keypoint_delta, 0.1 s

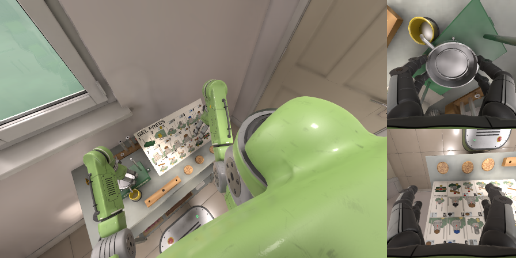R 80 587 427, 0 100 0, -79 0 -61, 126, tips 18 -74 147, 18 74 147, -18 74 147, -18 -74 147. L -360 740 219, 0 100 0, -100 0 10, 89, tips 19 54 147, 18 -51 147, -18 -51 147, -18 53 146. Base. Camera 814, 0 81 59, 100 0 0

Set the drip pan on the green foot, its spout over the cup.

R500500500500500500500500500 L500503500514499499485499501t500487500i500527498m500526498r500470498 B500500500
